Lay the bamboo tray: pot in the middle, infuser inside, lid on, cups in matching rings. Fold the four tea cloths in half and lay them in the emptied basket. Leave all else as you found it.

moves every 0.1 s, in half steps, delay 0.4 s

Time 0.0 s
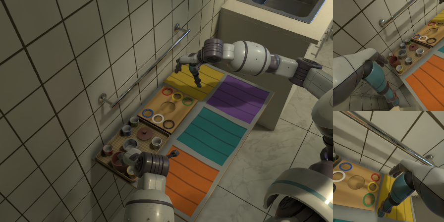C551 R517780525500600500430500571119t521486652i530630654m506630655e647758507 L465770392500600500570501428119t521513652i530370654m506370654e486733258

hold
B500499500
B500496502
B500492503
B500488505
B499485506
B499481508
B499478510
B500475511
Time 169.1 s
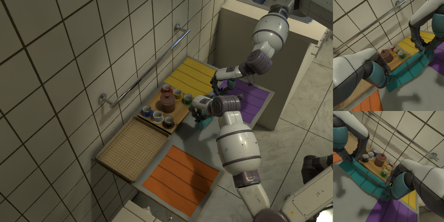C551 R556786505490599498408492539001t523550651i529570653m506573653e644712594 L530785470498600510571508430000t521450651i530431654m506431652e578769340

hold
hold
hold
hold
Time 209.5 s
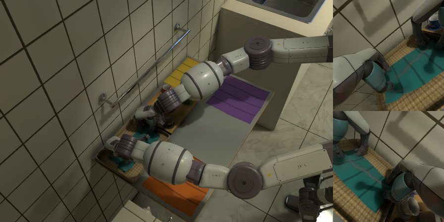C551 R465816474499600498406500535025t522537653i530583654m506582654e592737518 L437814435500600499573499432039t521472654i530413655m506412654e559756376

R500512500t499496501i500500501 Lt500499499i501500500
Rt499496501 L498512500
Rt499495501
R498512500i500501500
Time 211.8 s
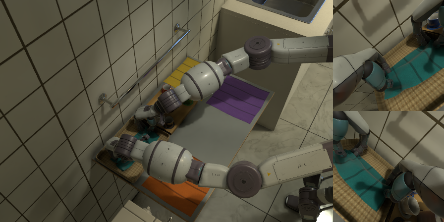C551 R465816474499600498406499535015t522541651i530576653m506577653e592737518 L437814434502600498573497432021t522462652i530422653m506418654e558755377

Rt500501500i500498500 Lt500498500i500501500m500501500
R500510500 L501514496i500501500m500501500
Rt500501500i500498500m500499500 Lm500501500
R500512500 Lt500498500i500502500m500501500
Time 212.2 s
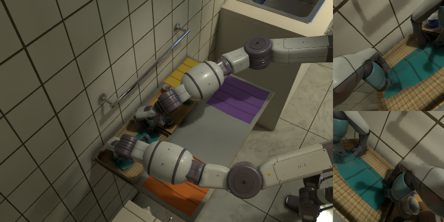C551 R465816474499600498406499535012t522543651i530575653m506576653e592737518 L438814434502600498573497432016t522459651i530424653m506421654e558755376

Rt500501500i500498499 L501512496m500501500
R502512500t500501500m500499500 Lm500501500
R502510500i500498500 Lt500498500i500502500m500502500
R500510500t500501500
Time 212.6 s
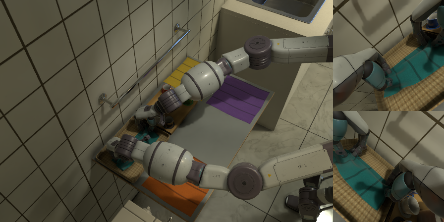C551 R466816474498600498406499535011t522544651i530574654m506575653e592737518 L438815434502600498573497432014t522458651i530425653m506422653e559756375

hold
Rt500501500m500499500 L499514496t500498500i500502500m500501500
Ri500498499 Lm500501500
hold
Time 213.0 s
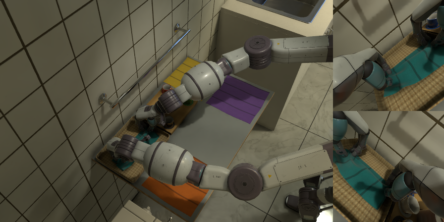C551 R466816474498600498406499534008t522545651i530573653m506574653e592737519 L438814434502600498573497432011t522456651i530426653m506423653e559756375

Rt500501500i500498500 Lt500498500i500503500m500502500
hold
Rt500505499i500496499m500498500 Lt501493498i500505498m500503499
Rt500507498i500495498 L498512498t501491498i500506498m500503500
Rt500507498m500497499 Li500506498m500503499
R498508500i499495499m500498500 L498510500t500494498
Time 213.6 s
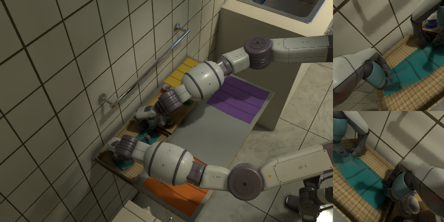C551 R466816474499600498406499534007t522545651i530572653m506573653e592737519 L438814434502600498573497432007t522455652i530428654m506426653e559756375

Lt500493498i499506499m500503500
Rt500505499 Lm500503500
R500510502t501506499m500498500
Ri500495498 L500510498t501491498i500506498m500503499
Rt501507498i500494498m500497499 Lt501491497m500503499
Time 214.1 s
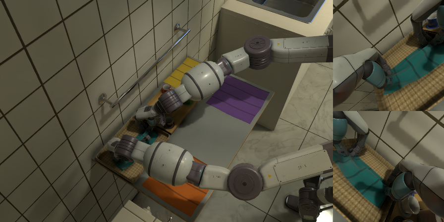C551 R466816474499600498406499534002t522548651i530570653m506571653e592737519 L438815433502600498573497432001t522451651i530431653m506429653e559756375

R498508502 Li500507498
Lt500491497m500503499
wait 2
R500506502 L500506498
R500502500 L500504498t501490497
R498496500 L500498500m500503499
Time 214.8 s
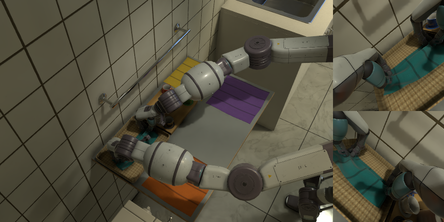C551 R466816474499600498406499534000t522549651i530570653m506570653e592737519 L438814434502600498573497432000t522452652i530432654m506431653e559756375

R500490498 L502492500
R502486498 L504488499i500508497
R502484498 L504484499
R501484496 L504482499
R503484495 L504484497
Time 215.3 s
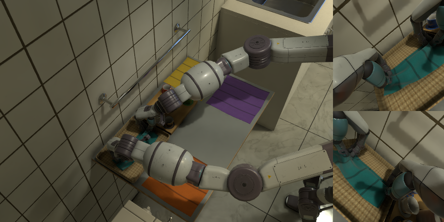C551 R466816474499600498406500534000t522549651i530570653m506569653e592737519 L438814434502600497573497432000t522451652i530432654m506431653e559756374

R503484495 L506486497
R503484495 L506486497
R505486495 L506486497
R505488495 L506488497
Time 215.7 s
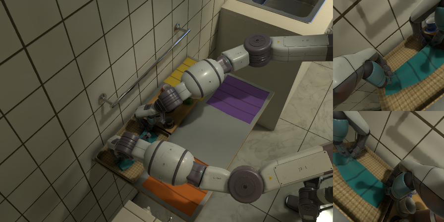C551 R466812473499600498406500535000t522549651i530569653m506569653e592735520 L439810433502600497573497432000t522451652i530432654m505431653e559755372

R504490497 L504488499
R502492498 L502492498
R502494500 L502496498
L502498500
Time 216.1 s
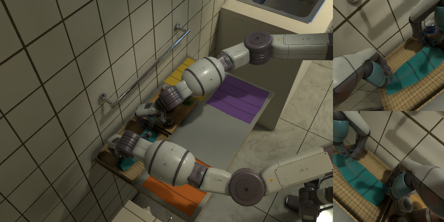C551 R467809472499600498406500535000t522549651i530570653m506569653e592733521 L440807433502600497573497432000t522451652i530432654m505431653e559755370

hold
R500500500
hold
hold
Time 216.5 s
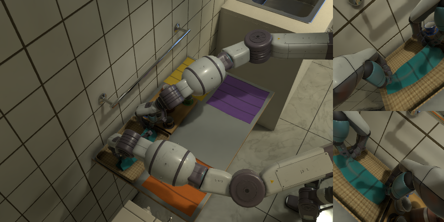C551 R468807472499600498406500534000t522549651i530570653m506569653e592732522 L441805432502600497573497432000t522451652i530432654m505431653e560755368

hold
hold
L502498500
hold
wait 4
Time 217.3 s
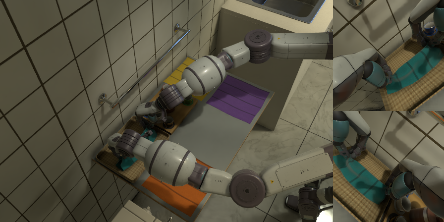C551 R468807472499600498406500535000t522549651i530570653m506569653e592731522 L441805433502600497573497432000t522451652i530432654m505431653e560755368

hold
hold
hold
Lt501490497
hold
hold
Lm501503499
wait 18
R504496497 L502498498502500502500
R505492495502500502500 L504494497
R509488495505500503500 L507490495503500504500
R513484490505500503500 L511484494505500505500
R513482490505502503500 L513484492507500507500
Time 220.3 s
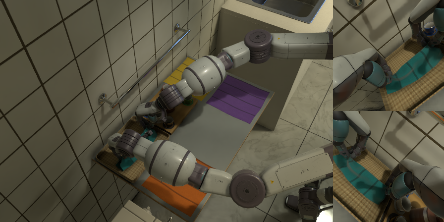C551 R468807472499600498406500535000t522549651i530570653m506569653e592731522 L441805432502600497573497432000t522451652i530432654m506432653e560755368

R514482488505502503500 L511482490507502507500
R514482488505502503500 L513484490505502505500
R514482488505500503500 L515484490505500505500
R514482488505500503500 L515484490505500505500
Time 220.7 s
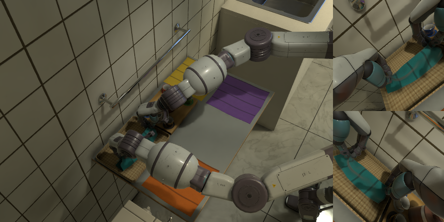C551 R470805471497600500406497535000t522549651i530570653m506569653e592730524 L443803432500600500573500432000t522451652i530432654m506432653e562757363

R514484488505500505500 L514484488505500505500
R514484488505500505500 L513482490505500505500
R514486488503500504500 L515486490505500503500
R511488490502500502500 L511488490503500504500
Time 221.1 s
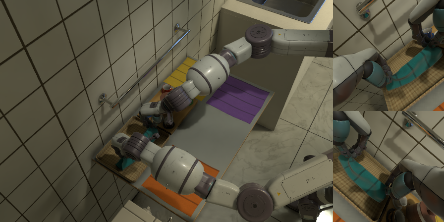C551 R472801468494600504407493535000t522549651i530570653m506569653e592727526 L445799430494600504572507431000t522451652i530432654m506432653e565759356

R507492493502500502500 L507490493
R505494493 L505496495502500502500
L503498495
R502498498
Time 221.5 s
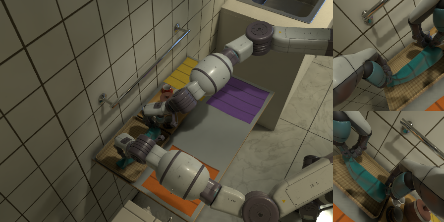C551 R475797466490599507407488535000t522549651i530570653m506569653e593725528 L448796428490599507572512432000t522451652i530432654m506432653e568760349

hold
R500500500500500502500
hold
hold
